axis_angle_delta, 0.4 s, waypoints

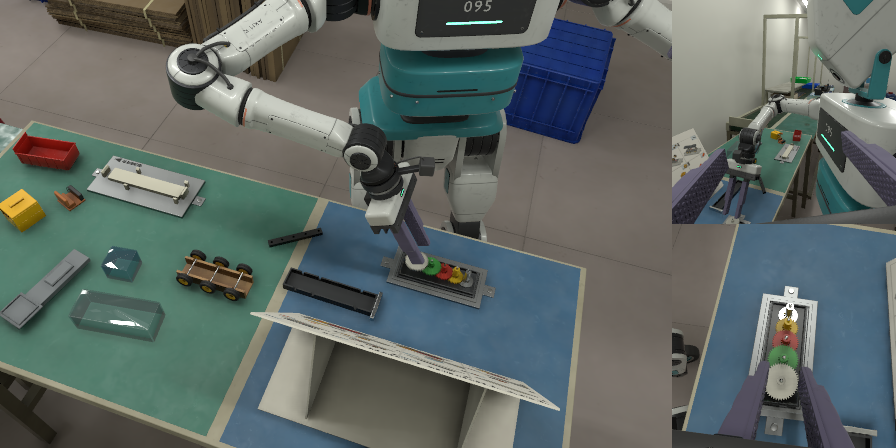R 410 -102 77, 18 42 -89, 92 -40 0, 34. L 288 245 482, -10 -99 -9, -98 8 20, 128. Camera 1033 -309 982, -61 5 -79, 7 100 1

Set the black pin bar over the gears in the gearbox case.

right position: 1.2 -2.7 1.6; rotation: -0.15 0.10 -0.98 14.6
left position: 0.0 0.0 0.0
